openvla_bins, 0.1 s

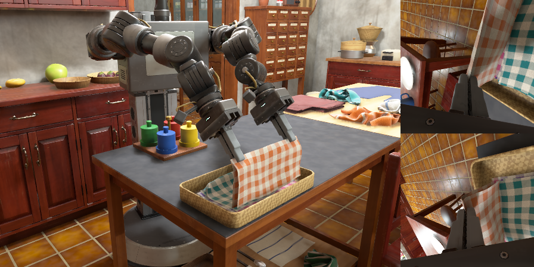R 83 53 767, 44 86 -24, -49 46 74, 2. L 232 12 891, 44 86 -24, -49 46 74, 2. Base. Camera 418, -1 -95 -30

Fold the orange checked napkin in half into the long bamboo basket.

128 128 128 128 128 128 11 128 128 128 128 128 128 9 128 128 128
